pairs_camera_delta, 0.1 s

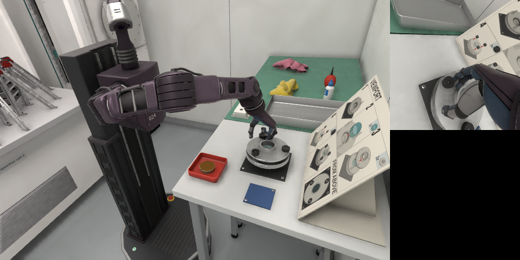R 227 22 815, -14 84 53, 99 9 12, 48, tips 12 11 104, 22 75 105, 5 68 105, -9 33 55, -18 33 49. Base. Camera 1432, -10 -83 -54

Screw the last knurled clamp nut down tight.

position x=+19 y=-1 z=+0 rotation rx=-0.2 ry=-0.2 rz=-1.5 grip=-5 thumb thumb_x=+1 thumb_y=+6 thumb_z=+0 index index_x=-2 index_y=-4 index_z=+0 middle middle_x=+0 middle_y=+1 middle_z=+0 ring ring_x=+0 ring_y=+0 ring_z=+0 little little_x=+0 little_y=+0 little_z=+0 | base forward=+0 left=+0 turn_left=+0.0
